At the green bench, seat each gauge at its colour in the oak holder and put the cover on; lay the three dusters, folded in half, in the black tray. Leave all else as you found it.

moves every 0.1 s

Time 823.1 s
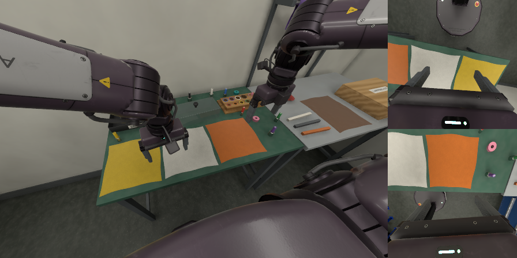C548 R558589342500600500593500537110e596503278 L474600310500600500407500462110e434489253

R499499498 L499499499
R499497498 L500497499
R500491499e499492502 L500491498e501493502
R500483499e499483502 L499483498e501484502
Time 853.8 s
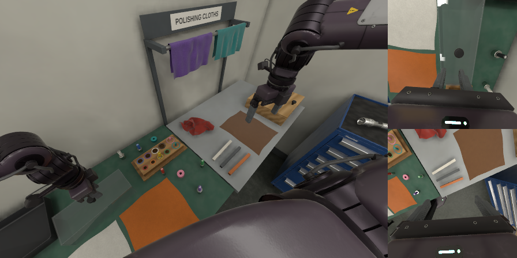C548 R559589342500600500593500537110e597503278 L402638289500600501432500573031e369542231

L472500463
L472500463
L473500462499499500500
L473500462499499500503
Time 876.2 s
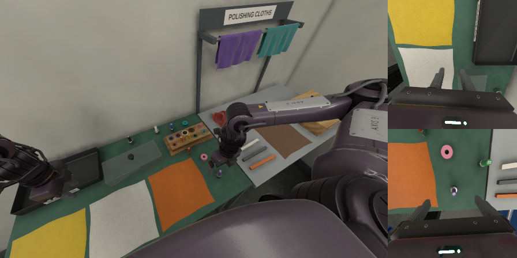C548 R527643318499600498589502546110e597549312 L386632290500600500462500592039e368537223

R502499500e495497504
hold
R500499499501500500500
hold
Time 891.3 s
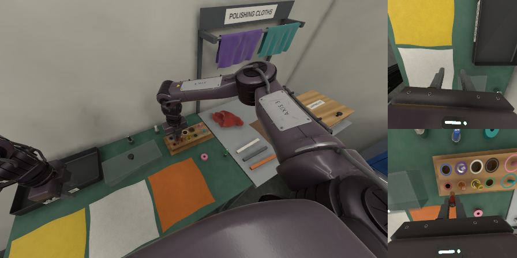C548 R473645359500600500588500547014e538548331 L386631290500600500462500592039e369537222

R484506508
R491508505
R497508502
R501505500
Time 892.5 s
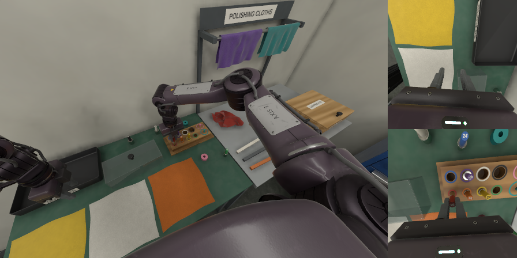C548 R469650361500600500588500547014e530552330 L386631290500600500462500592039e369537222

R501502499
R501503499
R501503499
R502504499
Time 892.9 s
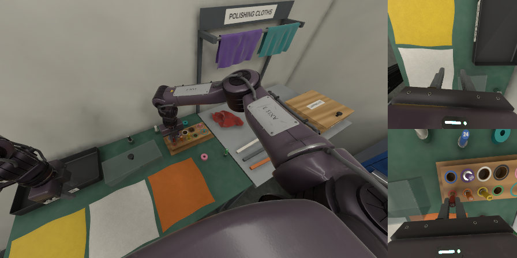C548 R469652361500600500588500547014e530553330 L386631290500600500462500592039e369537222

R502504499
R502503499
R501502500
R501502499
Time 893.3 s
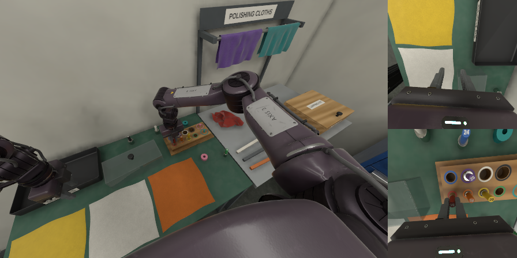C548 R469654361500600500588500547014e530554330 L386631290500600500462500592039e369537222

R501503499
R502503499
R502503499
R502503499
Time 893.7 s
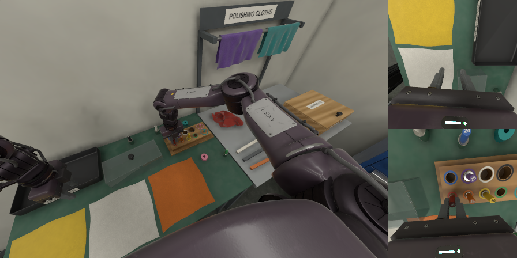C548 R469656361500600500588500547014e529555330 L386631290500600500462500592039e369537222

R501503499
R501503499
R501503499
R502503499
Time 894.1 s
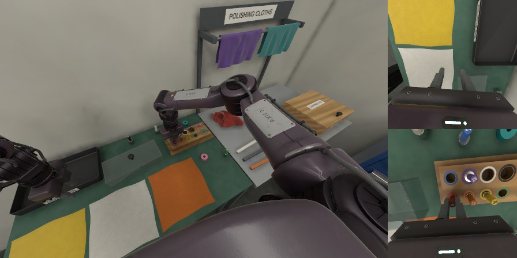C548 R469657361500600500588500547014e529556330 L386631290500600500462500592039e369537222

R502504499
R502505499
R501499500
hold
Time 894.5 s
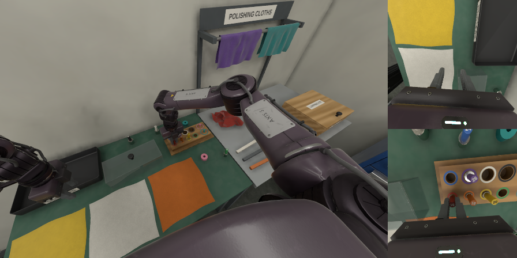C548 R468657362500600500588500547014e529556330 L386631290500600500462500592039e369537222

hold
hold
hold
hold
R502500499500500500514
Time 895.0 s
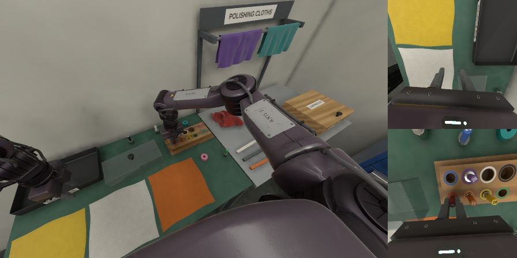C548 R468657361500600500588500547014e529556330 L386631290500600500462500592039e369537222

hold
hold
hold
hold
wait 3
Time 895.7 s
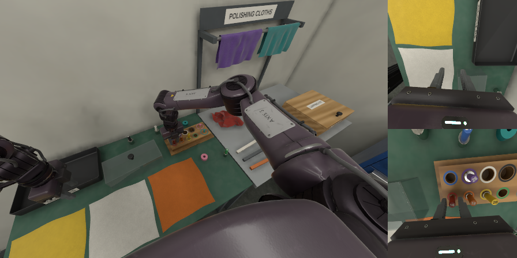C548 R469657361500600500588500547028e529556330 L386631290500600500462500592039e369537222

R501493499
R501487499
R502481499
R504478498
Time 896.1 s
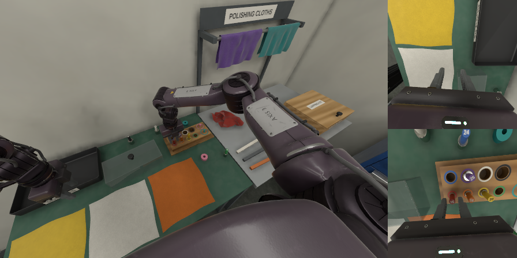C548 R469652361500600500588500547028e530554330 L386631290500600500462500592039e369537222

R514477497
R526482495
R536489494
R542497492e538494502
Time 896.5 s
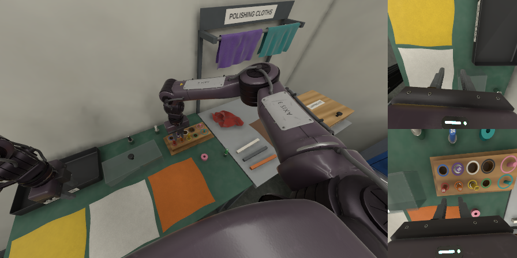C548 R479645360500600500588500547028e542549332 L386631290500600500462500592039e369537222

R544499491e539493499
R544500491500500500503
R543500491
R543499491
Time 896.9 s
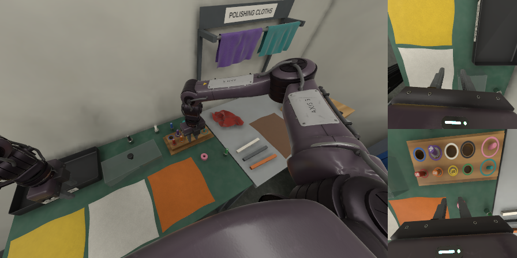C548 R497644356500600500588500547028e561546330 L386630290500600500462500592039e369537222

R544499492
R544500492500500500504
R544500491e534498486
R544500491
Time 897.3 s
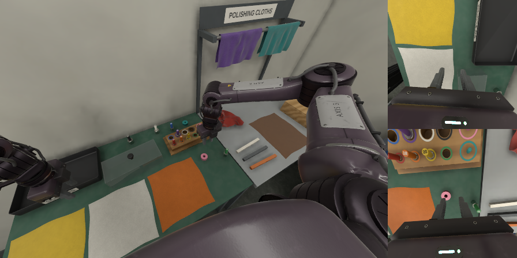C548 R516644352500600500588500547032e579546324 L386630290500600500462500592039e368537222

R543499492
R543501491
R539504492
R535510493
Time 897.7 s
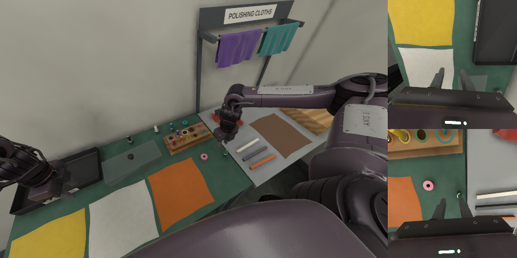C548 R534645349500600501588500547032e594548314 L386631290500600500462500592039e368537222

R523519495
R510525497
R503523499
R501519499e493502506
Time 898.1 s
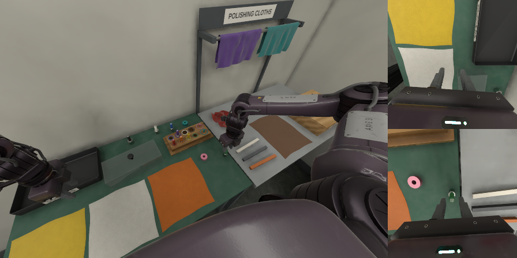C548 R541655348500600500588500547032e596552312 L386631290500600500462500592039e368537222

R500514499500500500500
R500509499
hold
hold
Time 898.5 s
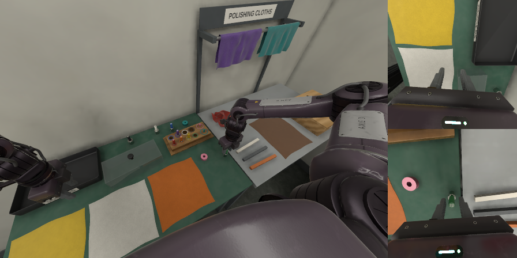C548 R541660348500600500588500547032e595552313 L386631290500600500462500592039e368537222

R500500499500500500468
hold
R500499499
hold
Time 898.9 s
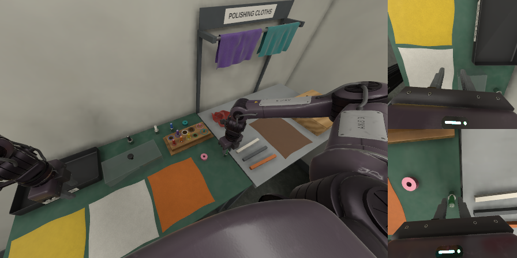C548 R541660348500600500588500547019e595552313 L386631290500600500462500592039e368537222

hold
hold
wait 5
R499499499
hold
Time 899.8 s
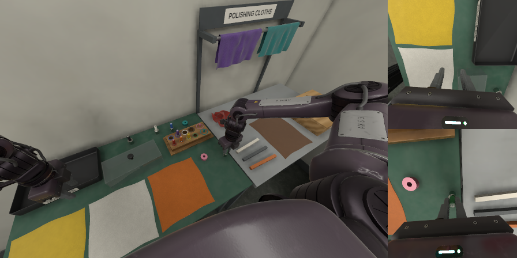C548 R540660347500600500588500547014e595552313 L386631290500600500462500592039e368537222

hold
hold
R501493499e498494502 Le500495504
R501487499
R500482499
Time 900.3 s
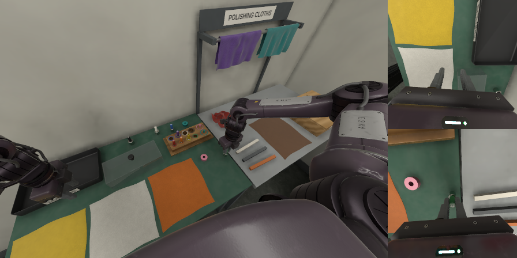C548 R541659348500600500588500547014e595552313 L386632290500600500462500592039e368538223

R499478499
R492474504
R485475510
R475483517
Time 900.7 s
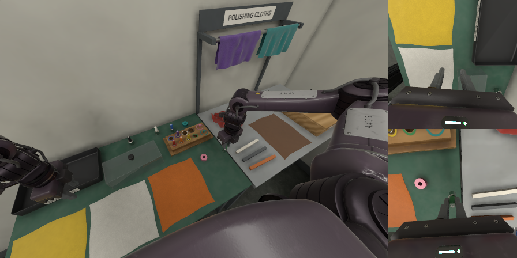C548 R537648350500600500588500547014e594549314 L386632290500600500462500592039e368538223

R468493521e467493524
R465497523e460495525
R465498524e460497522
R466498523
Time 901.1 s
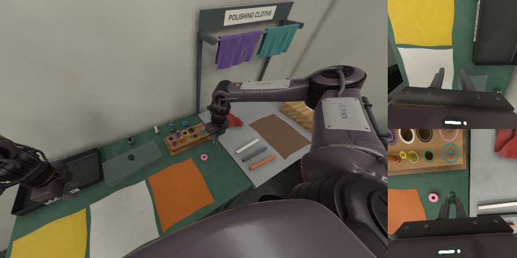C548 R523647360500600499588500547014e579547323 L386633290500600500462500592039e368538222

R466497523
R467497522
R469498521
R473498519
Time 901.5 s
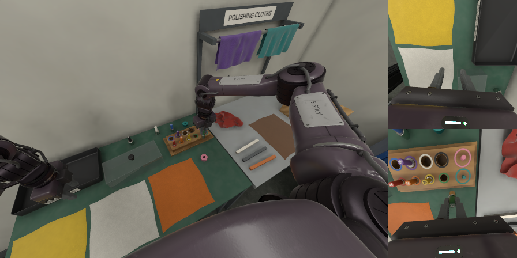C548 R508646371500600499588500547014e562548330 L386632290500600500462500592039e368538222

R477499516
R483503512
R488508508
R494510503
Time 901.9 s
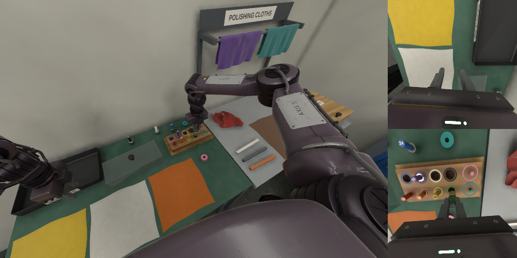C548 R499648377500600500588500547014e552551331 L386632290500600500462500592039e369538222

R499508501
R501505499
R501501499
hold
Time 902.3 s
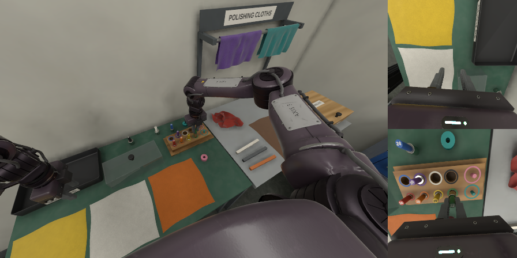C548 R499651377500600500588500547014e550552331 L386632290500600500462500592039e369538222

hold
R501499499
R501500499
R502501499
R502502499
R501502499
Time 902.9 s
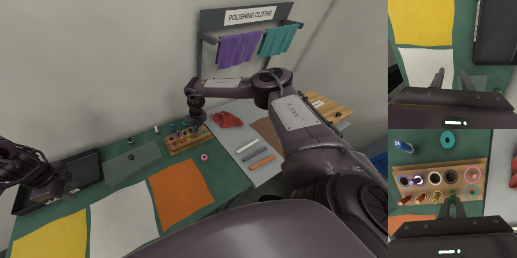C548 R499652378500600500588500547014e550553331 L386632290500600500462500592039e368538222

R501502499
R501503499e494501501
R501503499e493500500
R501502499
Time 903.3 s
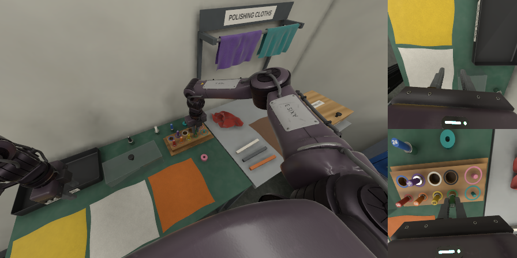C548 R499654378500600500588500547014e549553331 L386632290500600500462500592039e369538222

R501503499
R501504499
R501503499
R501502499
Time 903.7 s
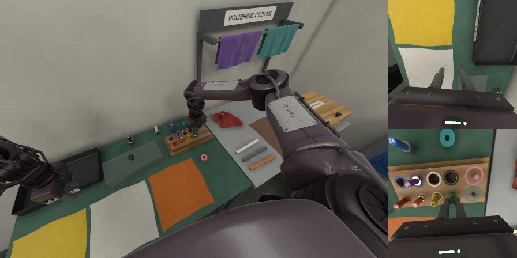C548 R499655378500600500588500547014e549554332 L386633290500600500462500592039e368538222

R501503499
R501503499
R501503499
R501502499
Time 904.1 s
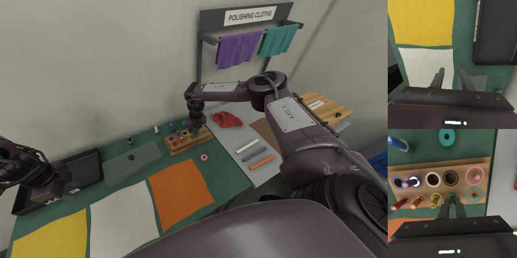C548 R499657378500600500588500547014e548555332 L386633290500600500462500592039e368538222

R501503499
R501503499
R501503499
R501503499
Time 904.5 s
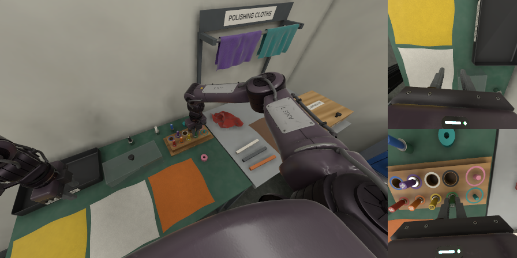C548 R499659378500600500588500547014e548556332 L386633290500600500462500592039e368538222

R501504499
R501499499
hold
hold
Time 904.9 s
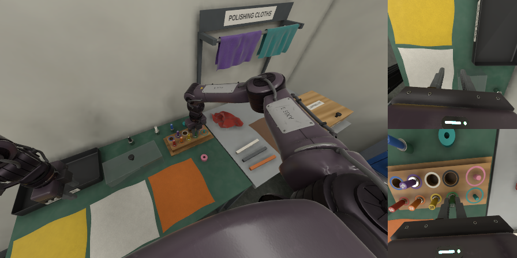C548 R499659378500600500588500547014e548556332 L386633290500600500462500592039e369538222

hold
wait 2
R501500499500500500514
hold
hold
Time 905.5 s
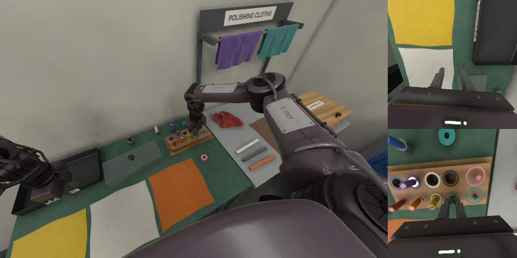C548 R499659378500600500588500547014e548556332 L386633290500600500462500592039e368538222

hold
R501499499
hold
hold
hold
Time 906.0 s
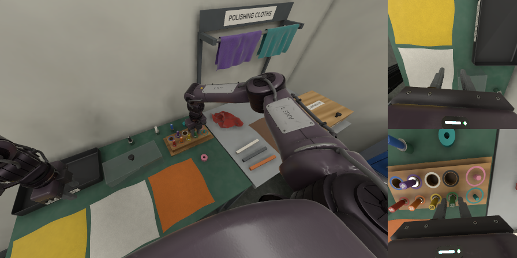C548 R499659378500600500588500547028e548556332 L386633290500600500462500592039e368538222

hold
hold
R502500499
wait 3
R501494498
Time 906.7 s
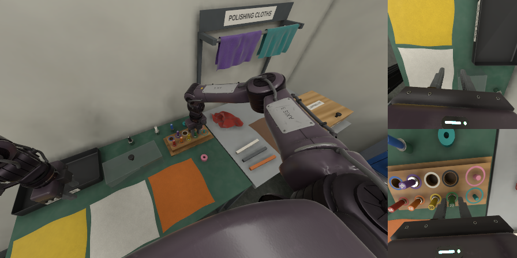C548 R499659378500600500588500547028e548556332 L386633290500600500462500592039e368538222

R501487498
R502480498
R504478494
R507483482
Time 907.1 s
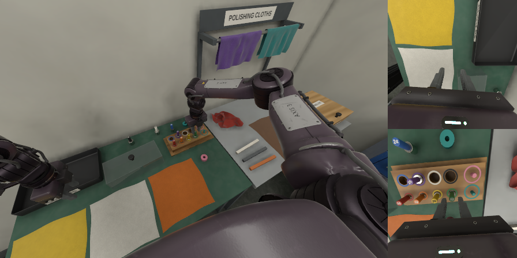C548 R500651376500600500588500547028e551552331 L386633290500600500462500592039e369538222

R511491470500500500510
R515499463e528495496
R516504460500500500521
R516506458
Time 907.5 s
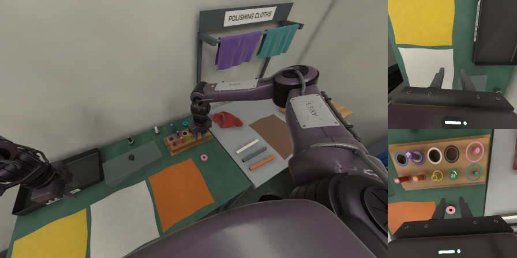C548 R505651362500600500588500547039e564550329 L386633290500600500462500592039e368538223

R516508458499500500515
R513514464
R510522472
R507527483500500500500e500512500
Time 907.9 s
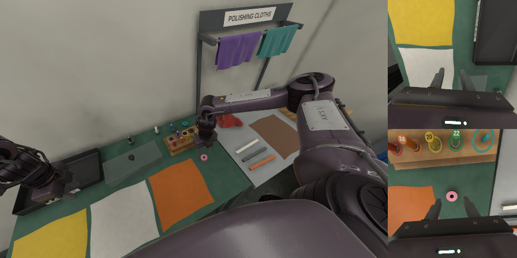C548 R510657346500600500588500547054e573554327 L386633290500600500462500592039e368538223

R503528492e494510502
R501524497
R501520498
R501515499
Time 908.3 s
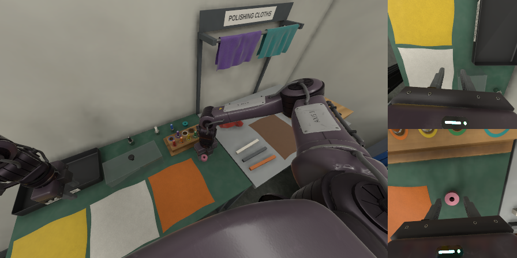C548 R511668344500600500588500547054e571558327 L386633290500600500462500592039e368538223

R501510499
hold
R501501499
R501500500500500500460
R501499499500500500460
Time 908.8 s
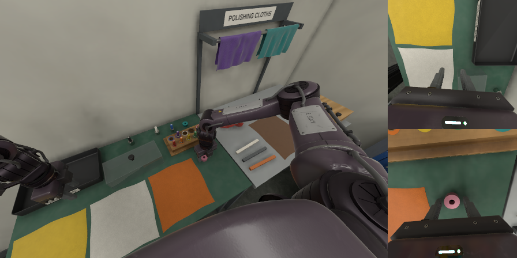C548 R511671344500600500588500547054e570560327 L386633290500600500462500592039e368538223

R501499499500500500460
hold
hold
R500499499500500500460
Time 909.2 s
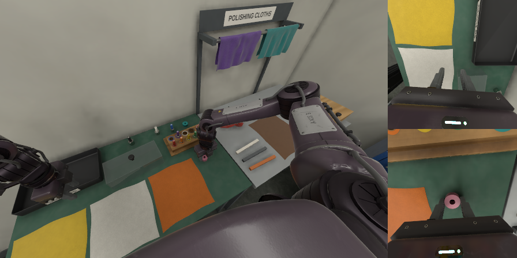C548 R511671344500600500588500547037e570560327 L386633290500600500462500592039e368538223

hold
hold
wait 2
R501493499
R501486499
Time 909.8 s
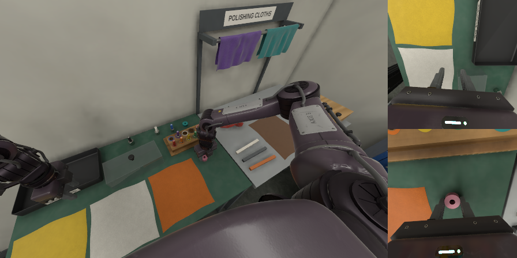C548 R511670344500600500588500547037e571559327 L386633290500600500462500592039e368538223

R500479500
R501473501
R501467507e504483499
R502466516e501481500
